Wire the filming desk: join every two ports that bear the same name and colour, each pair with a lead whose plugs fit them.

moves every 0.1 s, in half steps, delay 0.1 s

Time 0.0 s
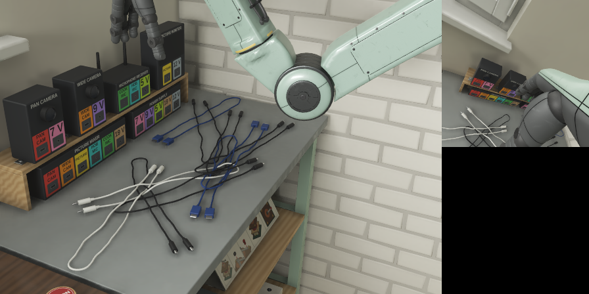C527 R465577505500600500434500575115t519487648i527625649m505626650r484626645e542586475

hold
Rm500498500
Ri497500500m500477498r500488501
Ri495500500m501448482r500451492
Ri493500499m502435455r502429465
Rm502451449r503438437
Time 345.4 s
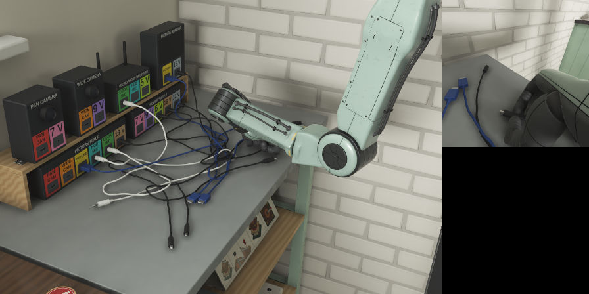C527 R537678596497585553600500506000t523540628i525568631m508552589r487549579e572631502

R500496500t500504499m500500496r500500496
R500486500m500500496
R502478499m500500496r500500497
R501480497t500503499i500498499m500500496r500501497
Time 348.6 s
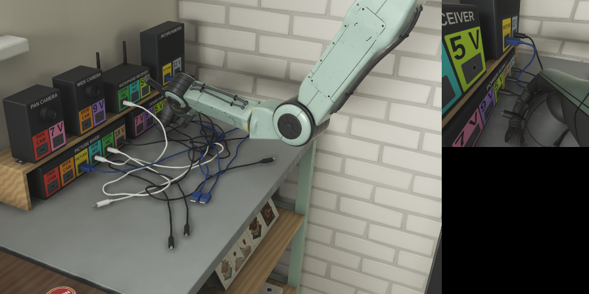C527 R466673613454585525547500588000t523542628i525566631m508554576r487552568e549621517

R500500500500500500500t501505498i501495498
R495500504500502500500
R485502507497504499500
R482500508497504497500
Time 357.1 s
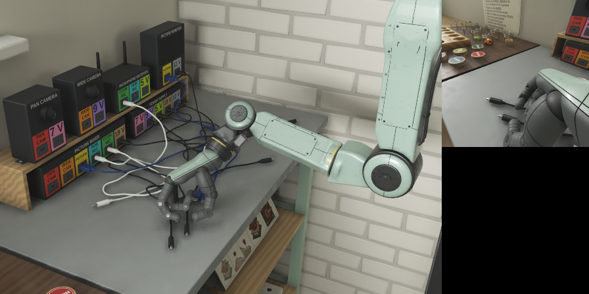C527 R488674493502585447400500497010t522536629i524578631m508552589r487548579e592632486

R499520498
hold
R500508500
hold
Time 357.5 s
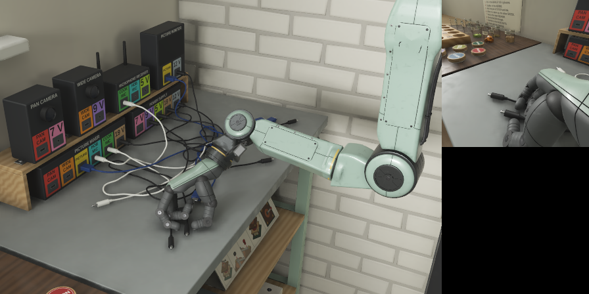C527 R488678492501585447400499497010t523536628i524577631m508552589r487548579e592632486

Rt499499501r500500501
Rt499501501i500498500
Rt499505501i500495500
hold
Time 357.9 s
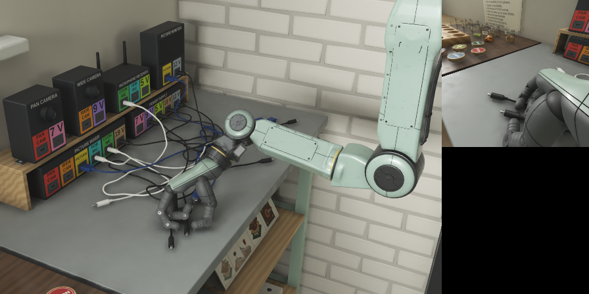C527 R488678492501585448400499497009t523536628i524577631m508552589r486548580e592632486

Rt499503500i500495500
Rt499501500i501495500
Ri501495500
Rt499501500i501495500
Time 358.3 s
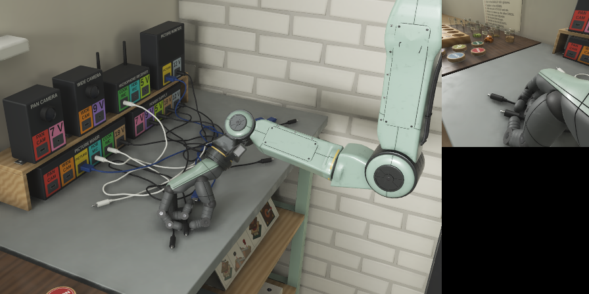C527 R488678492501585448400499497003t524540628i524571631m508552589r486548580e592632486

Rt498503500i500495500
Ri500495500
Rt499500500i500499499
Rt500503499i501496498m500500498r500500498
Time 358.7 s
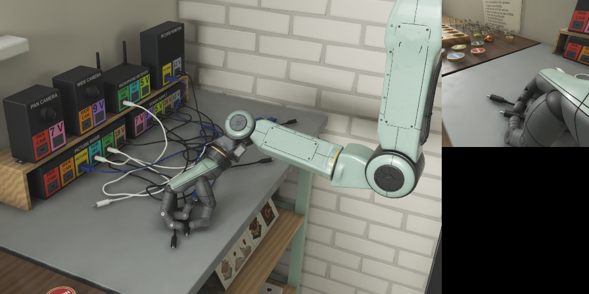C527 R488678492501585448400499497000t523541628i524568631m508552589r486548580e592632485

Rt500505498i501495497m500500496r500500496
R502506499
R502500499m500500496r500500496
R502492499m500500496r500500497
